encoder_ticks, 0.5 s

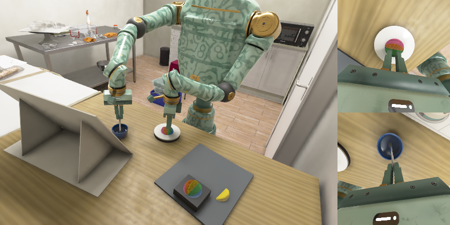R joints 86 3 -119 44 -97 80 -36, 565 -97 74, -3 -4 -100, 80 -60 0, 6. L joints 25 -7 -23 90 121 148 -90, 431 79 52, 1 0 -100, -81 -58 -1, 12. Torso joints 450. Base. Camera 967 501 554, -66 -53 -54, -66 75 7
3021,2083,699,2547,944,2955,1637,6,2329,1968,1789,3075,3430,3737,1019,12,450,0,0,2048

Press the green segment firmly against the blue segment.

3021,2081,699,2545,944,2956,1636,0,2316,1966,1800,3077,3436,3715,1022,12,449,0,0,2048
